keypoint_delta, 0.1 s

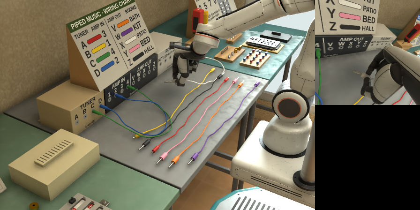R 80 742 1382, -19 98 -3, -18 -1 98, 0, tips 24 51 154, 26 80 156, 9 64 89, -15 60 80, -31 59 73. Base. Camera 800, 0 52 85, 100 0 0

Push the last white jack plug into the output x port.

R496498497497501508506501509t502511495i502489494m500500500r500500500l501500501 B500500500
